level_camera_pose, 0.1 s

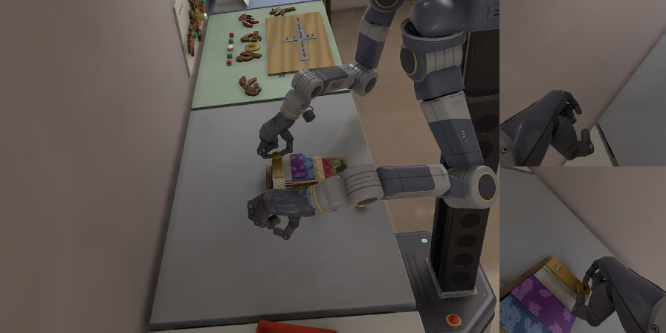R -41 883 1207, 0 100 -1, -98 0 -19, 11, tips 18 29 106, 17 66 108, 6 43 65, -10 41 57, -21 40 52. L -72 752 774, -54 84 -9, 82 49 -29, 18, tips 17 -24 107, 17 -70 108, 6 -44 74, -10 -40 66, -21 -39 60. Base. Camera 944, -8 60 80, 99 14 0
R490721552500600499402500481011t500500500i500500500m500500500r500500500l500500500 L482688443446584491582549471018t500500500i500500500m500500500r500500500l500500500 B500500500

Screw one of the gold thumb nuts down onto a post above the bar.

R490721552500600500403500525000t500506498i501492497m500501498r499501499 L482688444446584491582549470018i500500499m500500499
